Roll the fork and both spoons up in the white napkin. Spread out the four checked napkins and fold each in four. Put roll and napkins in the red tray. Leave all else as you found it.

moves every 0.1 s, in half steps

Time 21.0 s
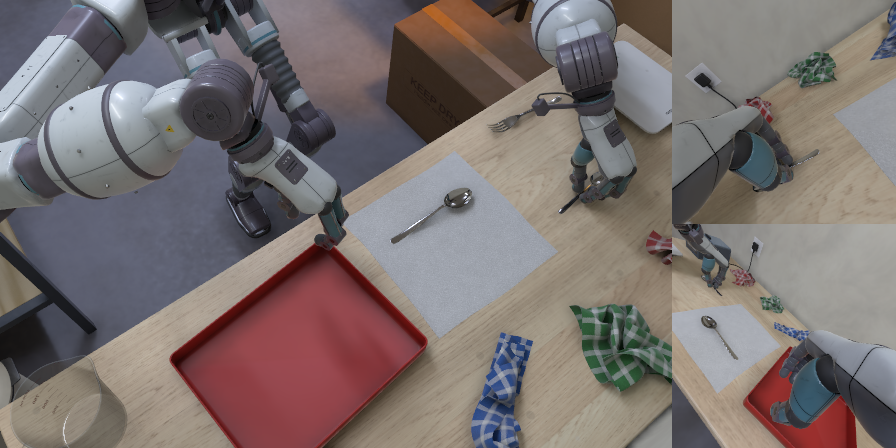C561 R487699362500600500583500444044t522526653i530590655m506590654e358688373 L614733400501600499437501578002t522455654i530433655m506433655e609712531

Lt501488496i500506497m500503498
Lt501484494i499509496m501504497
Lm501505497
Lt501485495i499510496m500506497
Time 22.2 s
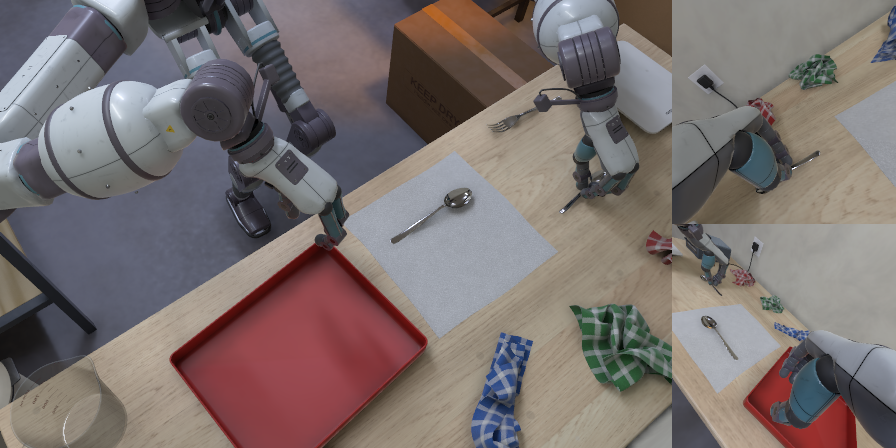C561 R487699362500600500583500444044t522526653i530590655m506590654e358688373 L614730400501600500437501578000t521451652i529436654m506436653e609711531

L490474499t501496499i500502499
L480474496502500502500t501495499i500503499e503484488
L466472495i500504499m500501500
L460474494t501494498i500505498
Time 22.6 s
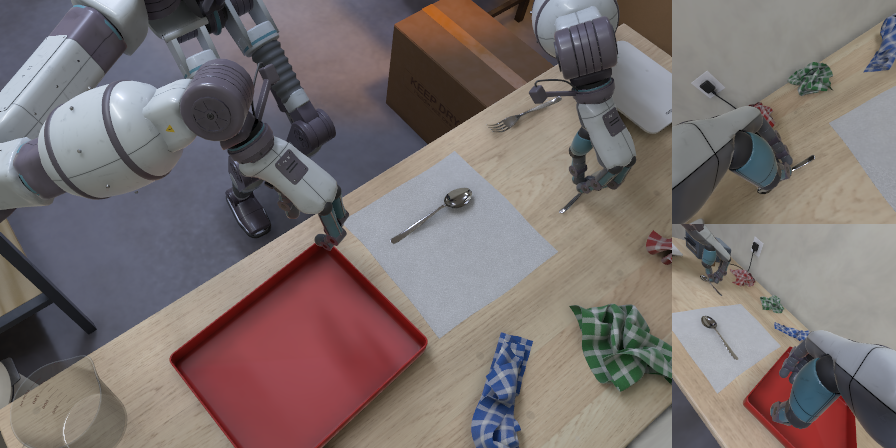C561 R487699362500600500583500444044t522526653i530590655m506590654e358688373 L608724399500600500437500578000t521450652i529435654m506436653e610708528

L460478494500502500500t501493498i500506498m500502500
L472486495t501492497i500507497m500502499
Lt501498499i500502499m499500500
L498498500t500501500i500501500m500499501
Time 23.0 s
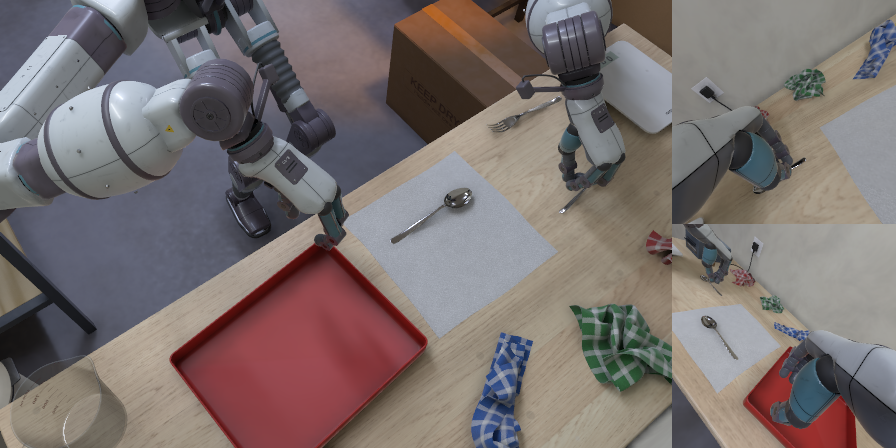C561 R487699362500600500583500444044t522526653i530590655m506590654e358688373 L604722399500600500438500578000t521450652i530436654m506437653e609708526

hold
L500500500i500501500
Lt500501501i500498501m500500499
Lt501511503i500484504m500507491
Lt500534504i497459504m501515470
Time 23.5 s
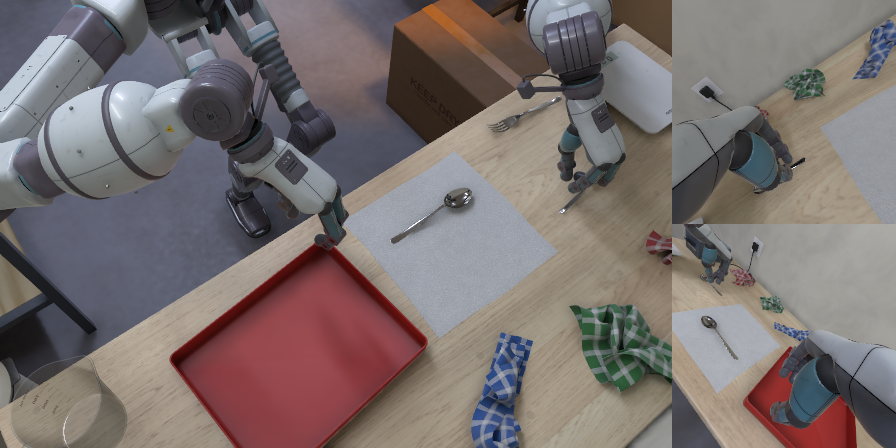C561 R487699362500600500583500444044t522526653i530590655m506590654e358688373 L604721399500600500438500578000t521454654i530430656m506439651e609708526

Lt501545502i494447499m502511452
Lt501544498m502502456
Lt501529496i495475494
Lt500518496i497488496
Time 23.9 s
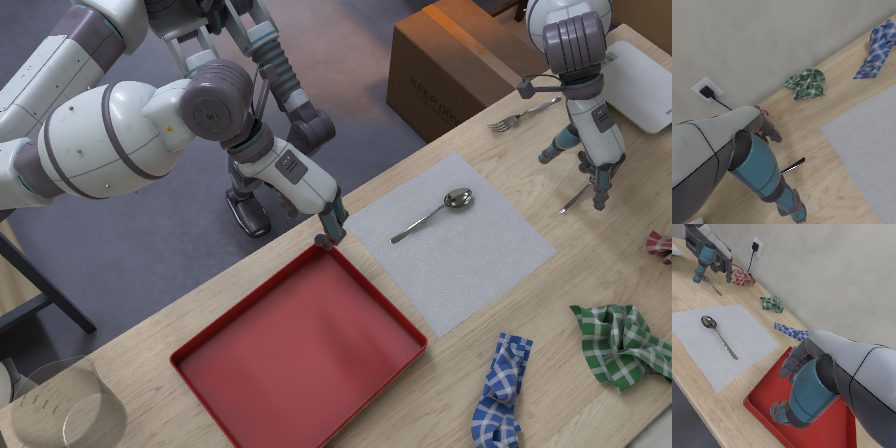C561 R487699362500600500583500444044t522526653i530590655m506590654e358688373 L604721399500600500438500578072t522505654i524377655m509448598e609708526

Lm500498496
Lm500498496
Lt500499500i500502501
L502502500t499495501i499511502
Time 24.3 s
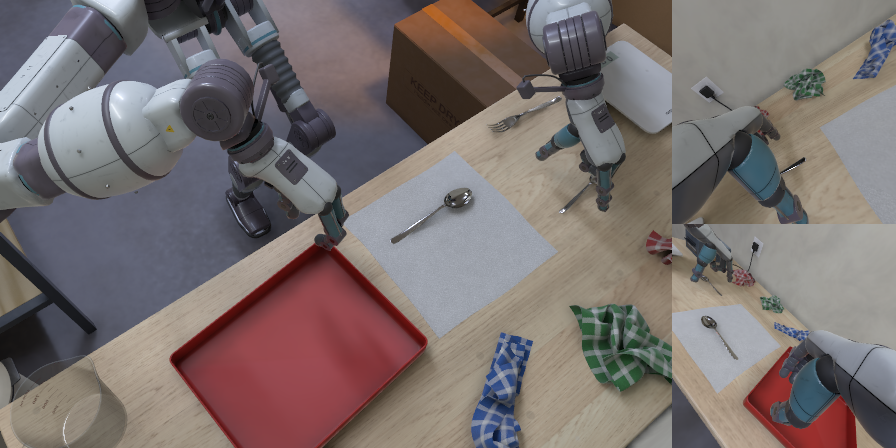C561 R487699362500600500583500444044t522526653i530590655m506590654e358688373 L604721399500600500438500578083t522512652i522372653m509446593e609708526

L506504501t499492501i499514502
L512506503t500490501i500514501
L514508503t500490500i500510500
L516512503t500490500i500510500
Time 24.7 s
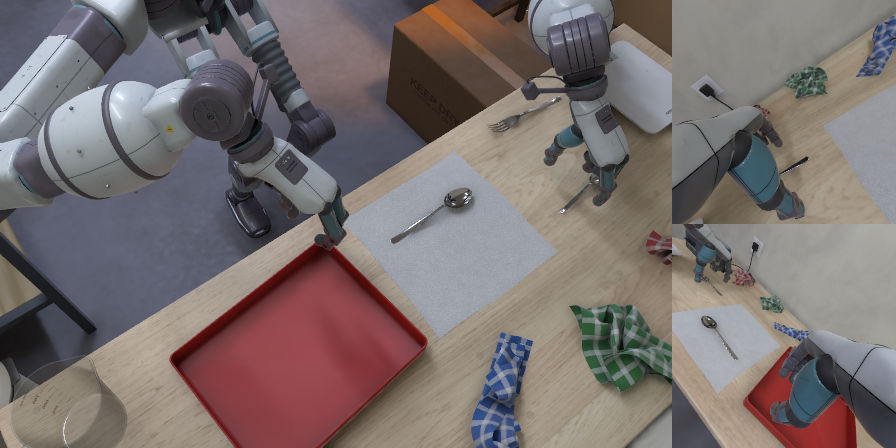C561 R487699362500600500583500444044t522526653i530590655m506590654e358688373 L606723399500600500438500578061t521500653i521390655m509446593e609708527

L518514504t500490500i500510495
L520514504500498500500t500490499i501510489
L520512504t500490495i502509485
L520512504t501489488i502508485
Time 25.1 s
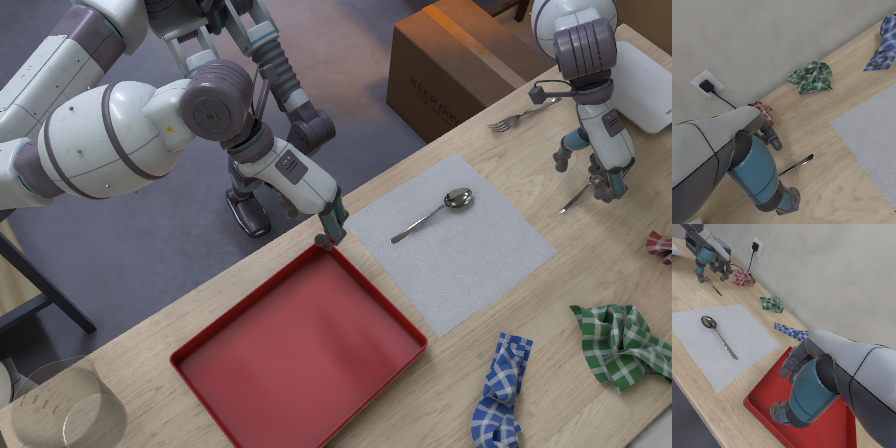C561 R487699362500600500583500444044t522526653i530590655m506590654e358688373 L610726400500600500437499578040t522486650i523405641m509446593e609709528

L520512506t502489483i502509491
L518512504t502493486i502509496
L516512503t501493492i501510500
L512510503500498500500t500492496i501510500
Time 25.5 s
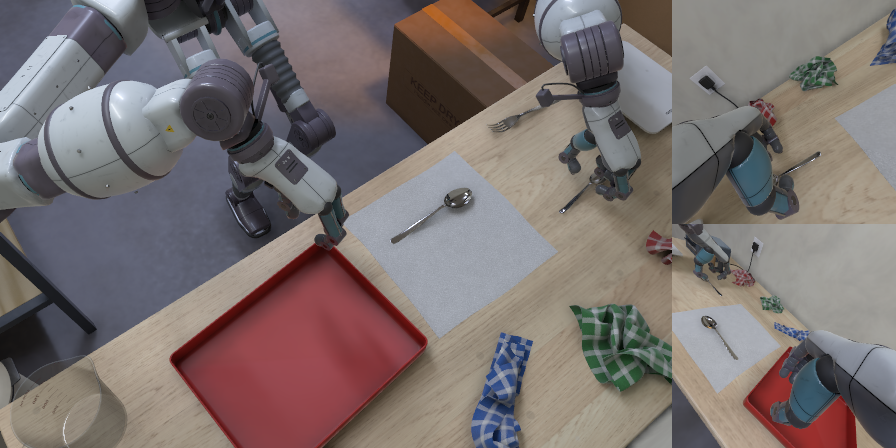C561 R487699362500600500583500444044t522526653i530590655m506590654e358688373 L614728401500600500437499577023t524475634i526417635m509446593e609710530

L510508503t500490498i500505500
L506504501i500504500
Lt500493500i500502500
Lt500499501i500501500
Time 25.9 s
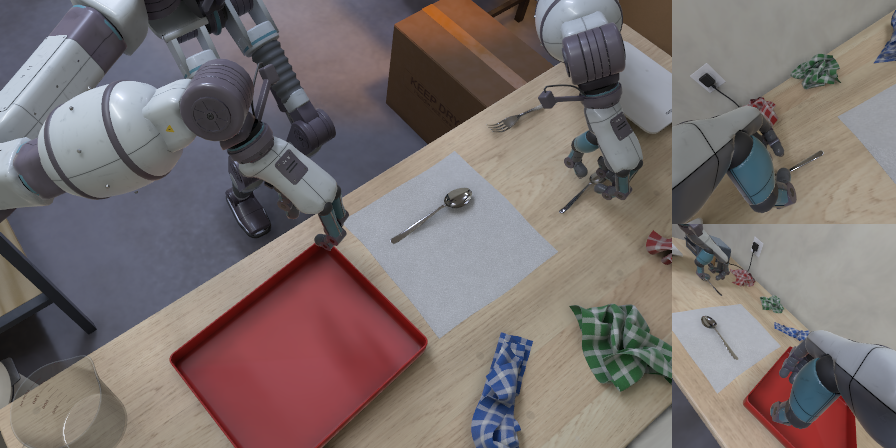C561 R487699362500600500583500444044t522526653i530590655m506590654e358688373 L615729401499600500436499577011t524465633i526422635m509446593e609710531

Lt501501500i501504499m500500498
Lt500501500i500501500m499500500
Lt500497500
L502506500t500495500i500498500m500500501
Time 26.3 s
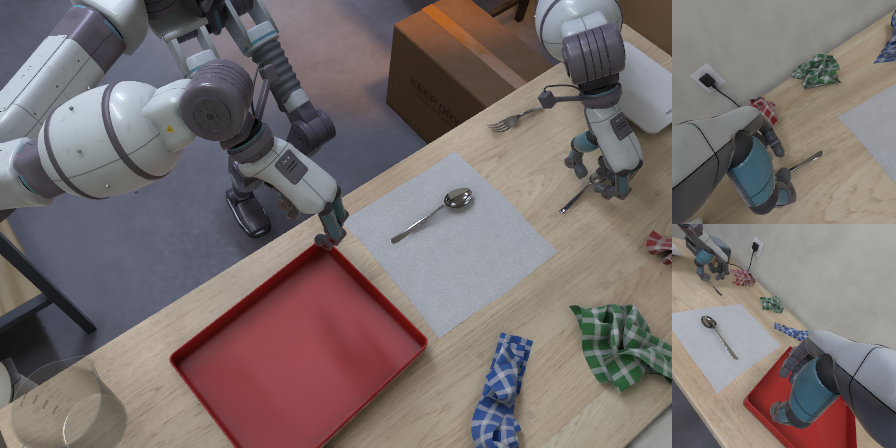C561 R487699362500600500583500444044t522526653i530590655m506590654e358688373 L615729401500600500436499577010t524465633i526423635m508446593e609710531

L506512503t500497499i500502499m500500499
L508518505t500501500i500499500m500500499
L508520505t500499500m501500500
L504520502m500500501e501498508
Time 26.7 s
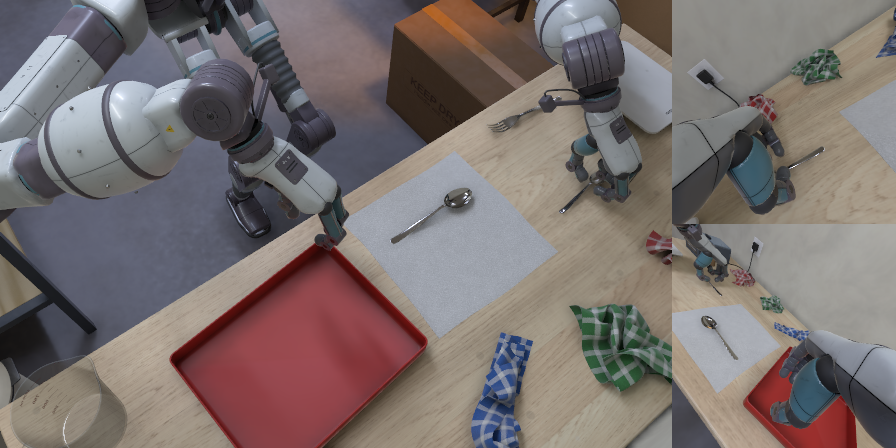C561 R487699362500600500583500444044t522526653i530590655m506590654e358688373 L616732401500600500436499577008t524463633i526423635m508446592e609712532

L502518500e501498508
L500514500e500504504
L500514500
L500512500
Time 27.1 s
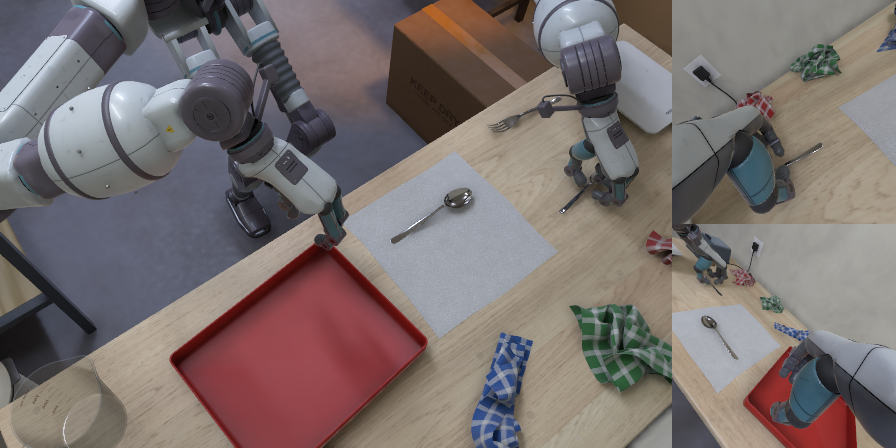C561 R487699362500600500583500444044t522526653i530590655m506590654e358688373 L616736402500600500436499577007t524461633i526422635m508446593e609712533

L500508500
hold
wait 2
L500502500
hold
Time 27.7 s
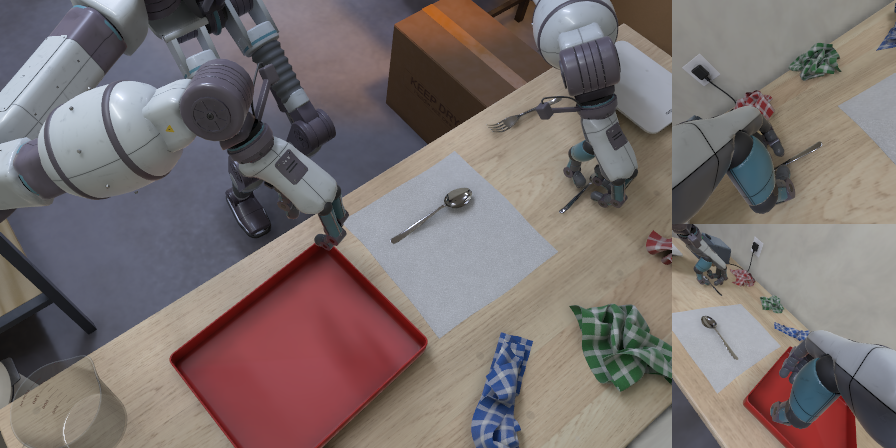C561 R487699362500600500583500444044t522526653i530590655m506590654e358688373 L616737402500600500436499577007t524461633i526422635m508446593e609713534

L500504500
hold
L500504500
hold
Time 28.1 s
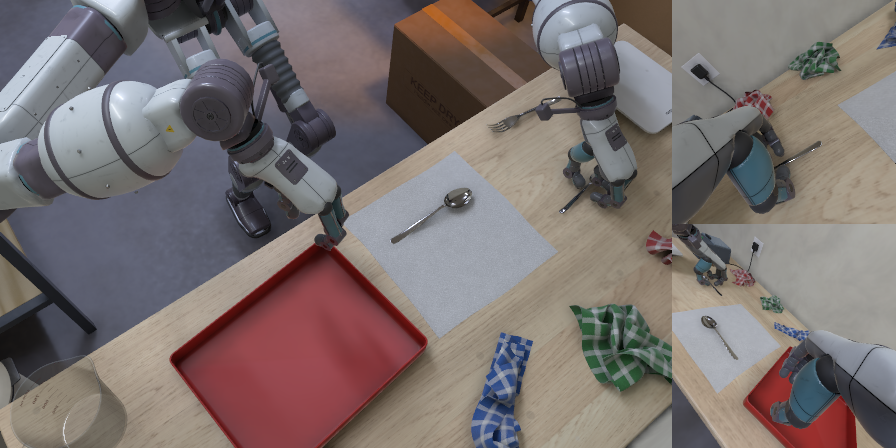C561 R487699362500600500583500444044t522526653i530590655m506590654e358688373 L616737402499600500436499577007t524461633i526422635m508446593e609713534

L500502500
L500502500
hold
hold
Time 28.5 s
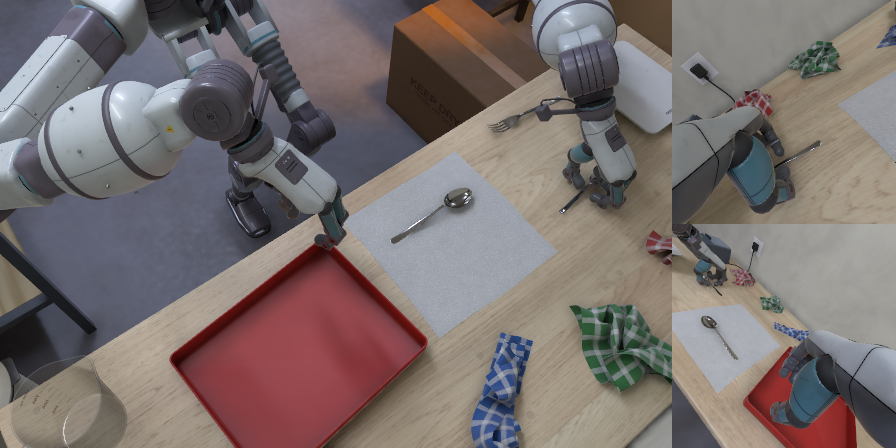C561 R487699362500600500583500444044t522526653i530590655m506590654e358688373 L616738402499600500436499577007t524461633i526422635m508446593e609713534

hold
Lt500498500i500502500
Lt500495500i500505500
hold
Li501505500
Lt500497500i501505500
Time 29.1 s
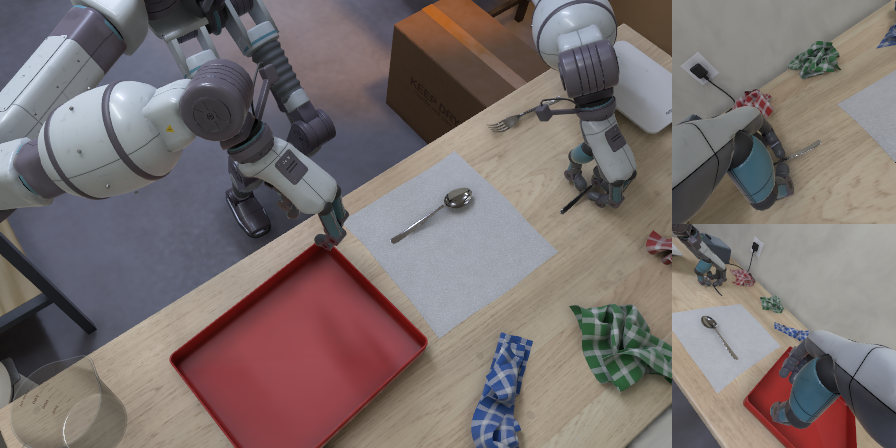C561 R487699362500600500583500444044t522526653i530590655m506590654e358688373 L616738402499600500436499577001t524457633i527426635m508446593e609713534

Li501505500
Lt500497500i500505500
Lt500496500i500505500
L500502500t500499499i500501499m500500499
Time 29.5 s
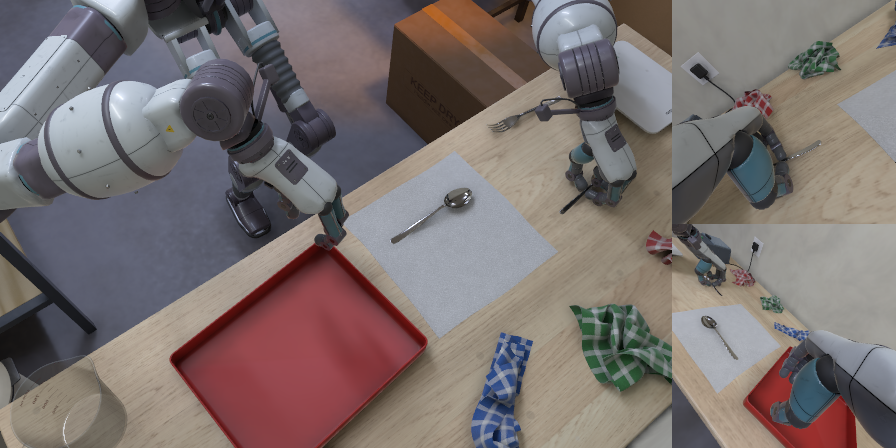C561 R487699362500600500583500444044t522526653i530590655m506590654e358688373 L616738402500600500436499577000t524455634i527432636m508446593e609713534

Lt500498498i500502498m500500496
L500504500
Lt501496499i501504499m500500496
L500502500m500500496
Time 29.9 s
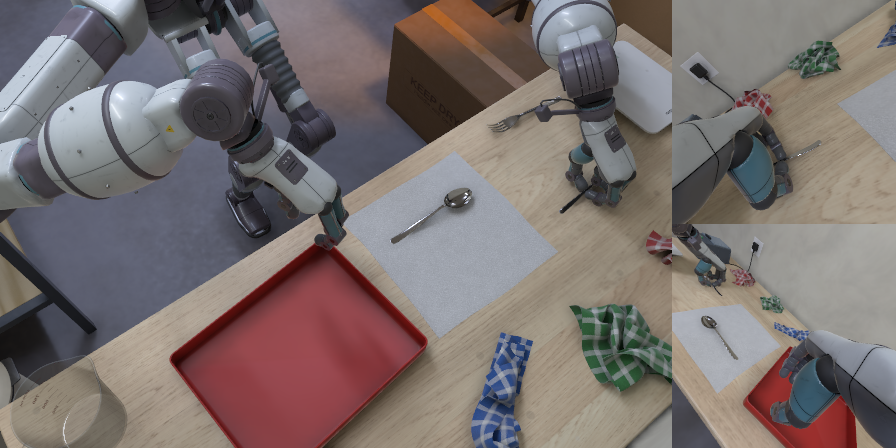C561 R487699362500600500583500444044t522526653i530590655m506590654e358688373 L616738402499600500436499577000t524454633i527432635m508446589e609713534

Lm500500496
L500504500t500497499m500500496
hold
Lm500500496
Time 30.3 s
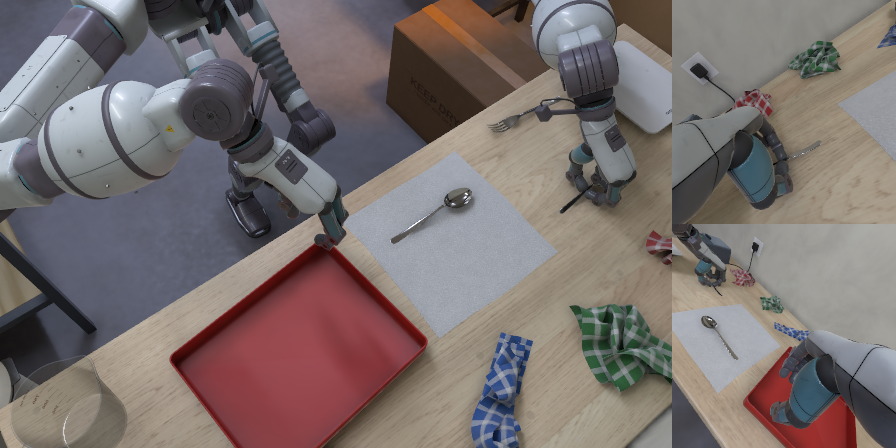C561 R487699362500600500583500444044t522526653i530590655m506590654e358688373 L616738402500600500436500577000t524454633i528432635m508445584e609713534

L500502500
hold
hold
hold
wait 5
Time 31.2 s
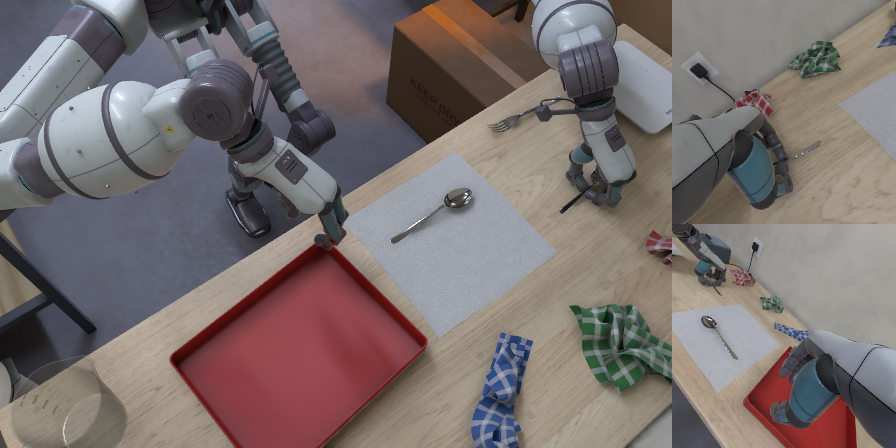C561 R487699362500600500583500444044t522526653i530590655m506590654e358688373 L616738402499600500436499577000t524454633i528432636m508445581e609713534

L500500500
L500496500
L500490500
L500484500
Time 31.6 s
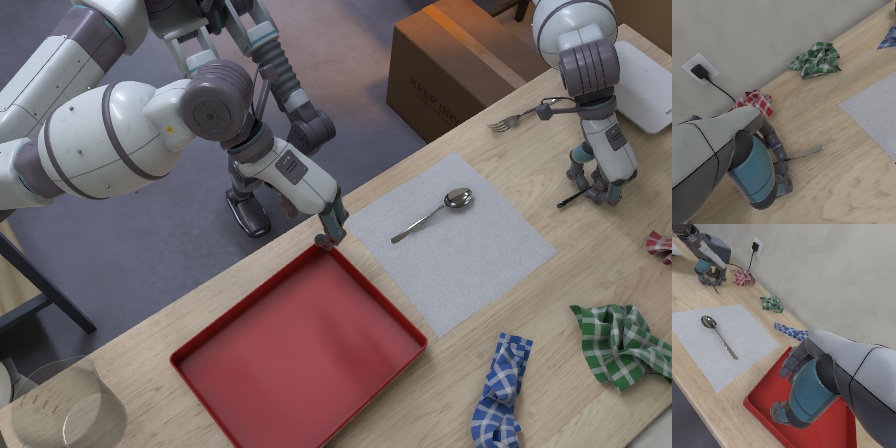C561 R487699362500600500583500444044t522526653i530590655m506590654e358688373 L616737402499600500436499577000t524454633i528433636m508445581e609713534

L498482500
L498482500
L500482500
L500480500
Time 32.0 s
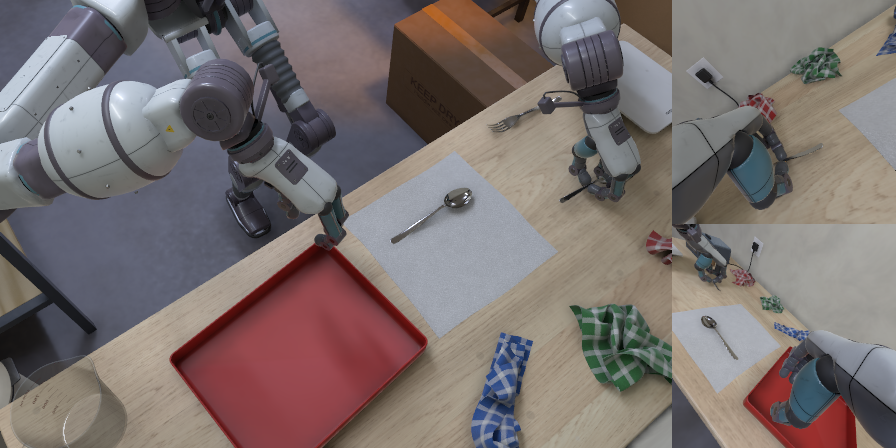C561 R487699362500600500583500444044t522526653i530590655m506590654e358688373 L616733402499600500436499577000t524454633i528433636m508445581e609712533

L498480500
L496478500
L492476497
L488476497
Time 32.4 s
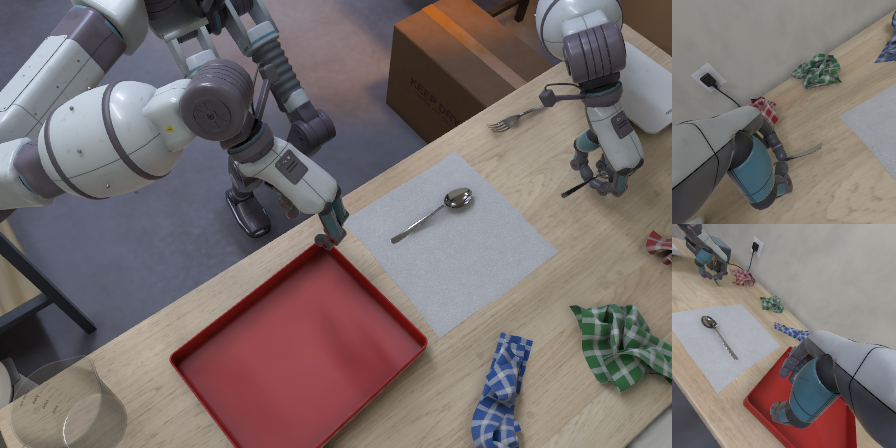C561 R487699362500600500583500444044t522526653i530590655m506590654e358688373 L615728401500600500436500577000t524454633i528433636m508445581e609710532

L488480497
L490486499
L494492499
hold
